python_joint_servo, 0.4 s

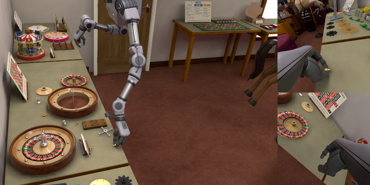R joints -30 11 138 0 -90 0, 242 -332 230, -32 -20 -93, 94 4 -33, 10, tips 15 29 124, 22 64 126, 5 44 74, -11 40 66, -27 38 59. L joints -10 34 44 -9 -34 132, 229 714 14, 33 7 -94, 37 -93 6, 1, tips 14 -33 124, 21 -56 125, 5 -44 71, -11 -40 62, -27 -38 57. Torso joints 658. Base. Camera 611 1857 1078, -34 -79 -50, -93 35 9
right.servo_j([-0.517, 0.198, 2.405, -0.008, -1.575, -0.006])
right.gripper.move(0.010)
right.move_thumb(0.015, 0.029, 0.124)
right.move_index(0.022, 0.064, 0.126)
right.move_middle(0.005, 0.044, 0.074)
right.move_ring(-0.011, 0.040, 0.066)
right.move_little(-0.027, 0.038, 0.059)
left.servo_j([-0.167, 0.588, 0.761, -0.153, -0.591, 2.306])
left.gripper.move(0.001)
left.move_thumb(0.014, -0.033, 0.124)
left.move_index(0.021, -0.056, 0.125)
left.move_middle(0.005, -0.044, 0.071)
left.move_ring(-0.011, -0.040, 0.062)
left.move_little(-0.027, -0.038, 0.057)
torso.move(0.658)
base.move(0.000, 0.000, 0.000)

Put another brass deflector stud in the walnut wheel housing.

right.servo_j([-0.517, 0.197, 2.405, -0.009, -1.575, -0.007])
right.move_ring(-0.012, 0.040, 0.065)
left.servo_j([-0.191, 0.598, 0.805, -0.136, -0.618, 2.304])
left.gripper.move(0.000)
left.move_thumb(0.016, -0.046, 0.120)
left.move_index(0.020, -0.044, 0.120)
left.move_middle(0.005, -0.044, 0.067)
left.move_ring(-0.011, -0.041, 0.058)
left.move_little(-0.027, -0.038, 0.054)
